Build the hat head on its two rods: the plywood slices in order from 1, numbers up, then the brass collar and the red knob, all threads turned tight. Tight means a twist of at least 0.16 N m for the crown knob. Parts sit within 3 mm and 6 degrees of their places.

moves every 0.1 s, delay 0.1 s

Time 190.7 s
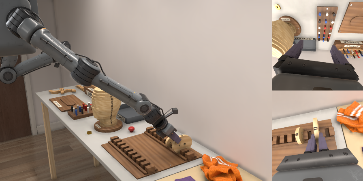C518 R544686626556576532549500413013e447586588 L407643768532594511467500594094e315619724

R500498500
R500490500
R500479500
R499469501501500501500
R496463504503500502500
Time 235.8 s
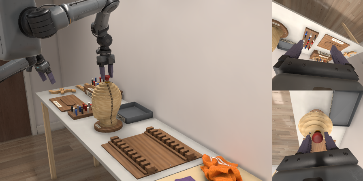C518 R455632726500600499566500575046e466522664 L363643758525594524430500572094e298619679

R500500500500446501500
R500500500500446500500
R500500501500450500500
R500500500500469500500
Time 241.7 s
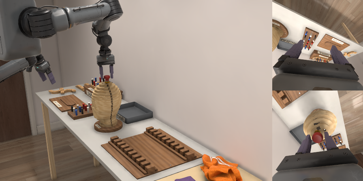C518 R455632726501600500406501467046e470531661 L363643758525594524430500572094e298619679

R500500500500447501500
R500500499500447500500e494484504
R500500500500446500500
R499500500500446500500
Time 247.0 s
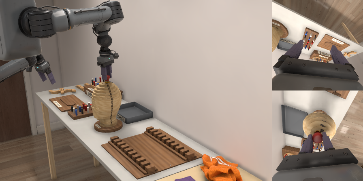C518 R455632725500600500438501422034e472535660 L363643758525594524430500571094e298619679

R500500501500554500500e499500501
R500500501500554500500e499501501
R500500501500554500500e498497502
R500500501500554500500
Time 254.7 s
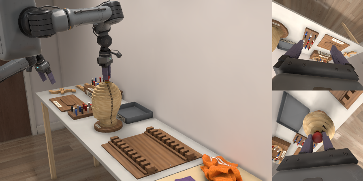C518 R455633725500600501463500407034e472535660 L363643758525594524430500572094e298619679

R500500501500554500500e500500500
R500500501500554500500e499498501
R500500501499554500500e499499502
R500500501500554500500e499500501
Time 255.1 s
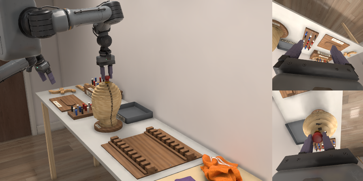C518 R455633725500600500407500463034e471535660 L363643758525594524430500571094e298619680

R500500501500554500500e501499500
R500500501500554500500
R500500501500553500500
R500500501500541500500
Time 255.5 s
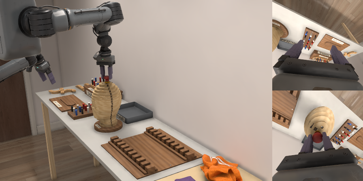C518 R455633725500600500409500542034e471536660 L363643758525594524430500571094e298619679

R500500501500520500500
hold
hold
R500500501500500500512
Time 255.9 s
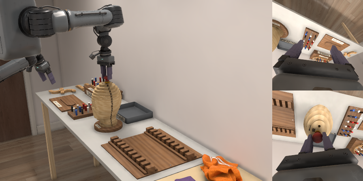C518 R455633725500600500424500565034e472540659 L363643758525594524430500571094e298619679

hold
hold
hold
hold
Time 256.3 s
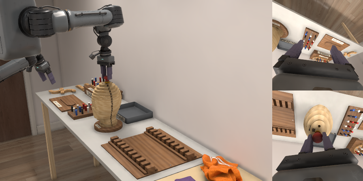C518 R455633725500600500425500566035e472540659 L363643758525594524430500571094e298619679

hold
R500500499500496500500e501495501
R500500499500478500500e498492501
R500500500500458500500
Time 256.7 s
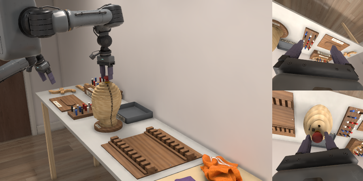C518 R455633726500600500420500560046e472539659 L363643758525594524430500571094e298619679

R499500500500449500500e499487502
R500500500500448500500
R500500500500448500500
R500500500500448500500e496485504
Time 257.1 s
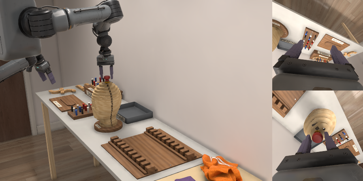C518 R455633726500600500401500489046e471534661 L363643758525594524430500572094e298619680

R500500500500448500500
R500500500500448500500
R500500499500448501500e494485504
R500499500500448501500
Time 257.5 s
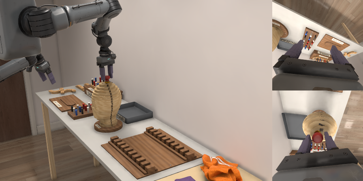C518 R455633726500600500438500422046e469528662 L363643758525594524430500571094e298619679

R500499500501448500500
R500500500501448500500e497493502
R500500500500448500500
R500500501500448500500e498498502
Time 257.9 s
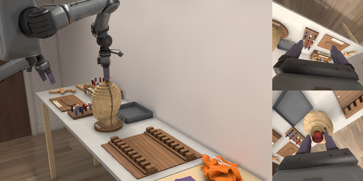C518 R455633725500600500512500401046e467523663 L363643758525594524430500572094e298619679

R500500500500448500500e501501499
R500501499500448500500e501501499
R501500500500448500500e501501499
R500500500500448500500e501501499
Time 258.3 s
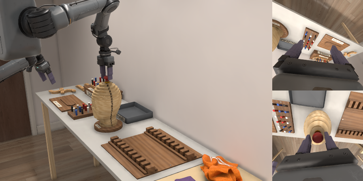C518 R455633725500600500579500438046e466522664 L363643758525594524430500571094e298619679

R500500500500448500500
R500500500500448500500e500500500
R500500500500448501500e503504498
R500500500500448501500e500500500
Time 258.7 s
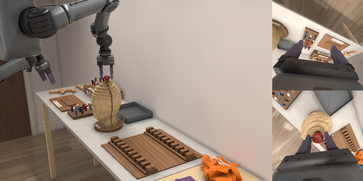C518 R454633726500600500599500512046e466522664 L363643758525594524430500572094e298619679

R500499500500448500500e499500501
R500500500500448500500e501502499
R500501500500448500500e500499500
R500500500500451500500e500500500
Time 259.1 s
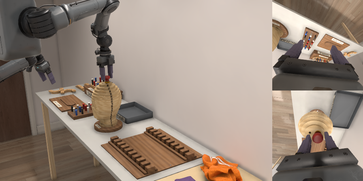C518 R455633725500600500561500579046e466522664 L363643758525594524430500572094e298619680

R500499500500470500500
R500500500500490501500
hold
R501500500500500500460
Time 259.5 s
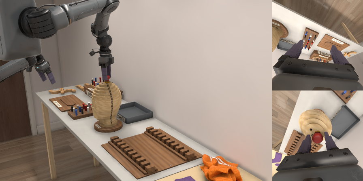C518 R455633726500600500528500596046e466522664 L363643758525594524430500572094e298619680

R500500500500500500460
R500500500500500500460
hold
R500500500500500500490
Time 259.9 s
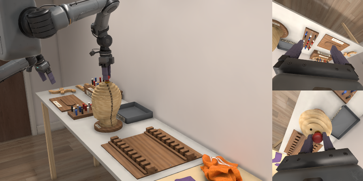C518 R455633725500600500528501596034e466522664 L363643758525594524430500572094e298619680

R500500500500500500490
R500500500500504500490
R500500500500523500500
R500500500500543500500
R500500500500552500500
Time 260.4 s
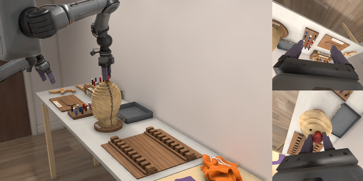C518 R455633725500600500542500591034e467523663 L363643758525594524430500571094e298619680

R500500500500553500500
R500500500500554500500
R500500500500554500500
R500500500499554500500
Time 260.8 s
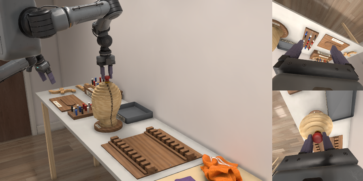C518 R455633726499600500594500533034e470530661 L363643758525594524430500571094e298619680

R500500500499554500500
R500500500500554500500e501506498
R499500500500554500500e501501499
R499500500499554500500e500498501
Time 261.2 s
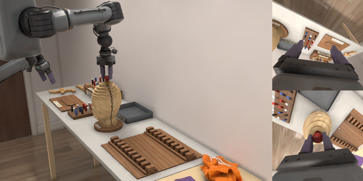C518 R455633726499600500589501454034e472536660 L363643758525594524430500572094e298619679

R499500500500554500500
R499500500500554499500e500500500
R499500501499554500500e498497503
R499500501499554500500e498499503
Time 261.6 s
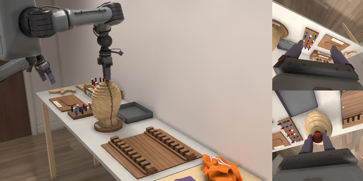C518 R455633725500600501527501404034e472536659 L363643758525594524430500571094e298619679

R499500501499554500500e500501502
R499500501499554500500e500500502
R499500501500554500500e497499502
R499500501500554501500e500500500
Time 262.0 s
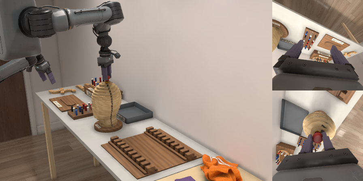C518 R455633725501600500449501414034e472536660 L363643758525594524430500572094e298619679

R499500501500554501500e500500500
R499500501500554500500e499502501
R499500501500553500500e498497502
R500500501500548501500
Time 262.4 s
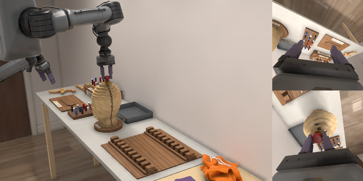C518 R455633725501600500402501479034e471536660 L363643758525594524430500572094e297619680

R500500501500542500500e502506499
R500500501500536500500e502505499
R500500501500530500500e500496501
R499500500500523501500
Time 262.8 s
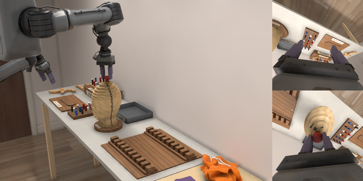C518 R455633726501600500409501540035e471537660 L363643758525594524430500571094e297619680

R499500500500516500500
R499500500500511500500
R499500500500508500500
hold
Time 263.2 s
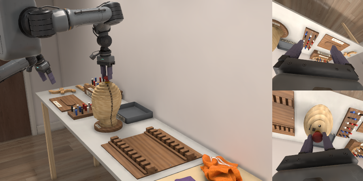C518 R455633726501600500422501562034e471536660 L363643758525594524430500571094e298619680

hold
hold
R499500500500501501523
hold
hold
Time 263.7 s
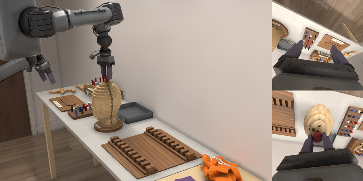C518 R455633726501600500424501565033e471537660 L363643758525594524430500571094e298619680

hold
hold
hold
R500495500
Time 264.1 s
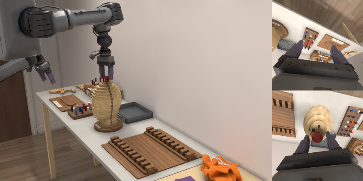C518 R455633726500600500424500565056e471537660 L363643758525594524430500571094e298619680

R500487500
R501478498e503485495
R502472493e503474492
R502474483e507471484
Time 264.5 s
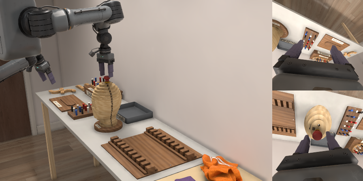C518 R455627725500600500424500565056e472534659 L363643758525594524430500572094e298619679

R503479470
R505483460
R505485455500500500500e515479460
R505486454e512477459
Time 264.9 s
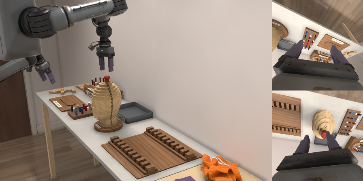C518 R456617714500600500424500565056e478524648 L363643758525594524430500572094e298619679

R505486456e511485459
R504488463
R503492474
R501496485
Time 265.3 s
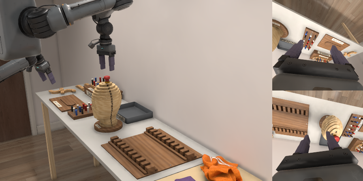C518 R459611695500600500424500565056e483517630 L363643758525594524430500572094e298619679

hold
hold
hold
hold
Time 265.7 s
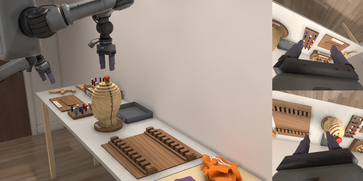C518 R459610691500600500424500565056e484517627 L363643758525594524430500571094e298619679

hold
hold
hold
hold
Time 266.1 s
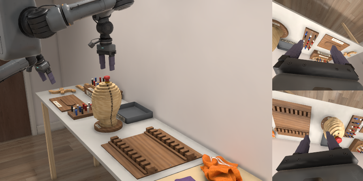C518 R459611691500600500424500565056e484517627 L363643758525594524430500572094e298619679

hold
hold
hold
hold
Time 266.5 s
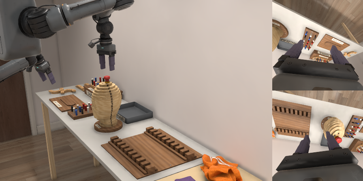C518 R459611691500600500424500565056e484517627 L363643758525594524430500572094e298619679

done
